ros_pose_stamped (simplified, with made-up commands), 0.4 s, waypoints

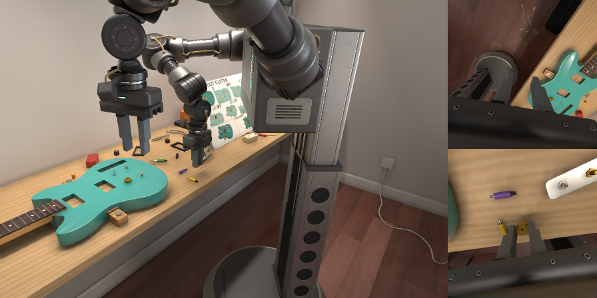R 292 -61 52, 0 1 -100, -60 -80 -1, 21. L 400 350 309, 0 0 -100, 92 -38 0, 31. Base. Camera 255 898 560, -5 -90 -43, -100 5 3
right_pose: {position: {x: 0.2920, y: -0.0613, z: 0.0517}, orientation: {x: -0.949, y: 0.315, z: -0.001, w: 0.004}}
right_gripper: {position: 0.0207}
left_pose: {position: {x: 0.4004, y: 0.3503, z: 0.3086}, orientation: {x: -0.832, y: -0.555, z: 0.001, w: 0.002}}
left_gripper: {position: 0.0308}
base: {forward: 0.0000, left: 0.0000, turn_left: 0.000}

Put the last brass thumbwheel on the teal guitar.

right_pose: {position: {x: 0.3522, y: -0.0430, z: 0.1113}, orientation: {x: -0.943, y: 0.333, z: -0.003, w: 0.001}}
right_gripper: {position: 0.0181}
left_pose: {position: {x: 0.4002, y: 0.3505, z: 0.3089}, orientation: {x: -0.832, y: -0.555, z: 0.000, w: 0.002}}
base: {forward: 0.0003, left: 0.0000, turn_left: 0.000}
